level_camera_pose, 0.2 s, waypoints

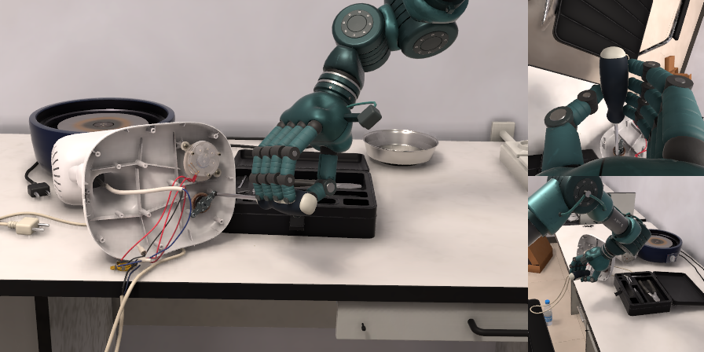R 38 381 1021, -41 75 -51, -72 -61 -32, 24, tips 0 -23 145, 35 19 147, 12 20 146, -12 18 147, -35 16 146. Camera 510, 1 33 94, 100 -2 0
R509595505459575449428439468024t500500500i500500500m500500500r500500500l500500500

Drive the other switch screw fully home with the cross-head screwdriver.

R509596506451568446433431475009t500527489i500487495m500487495r500489496l500488496
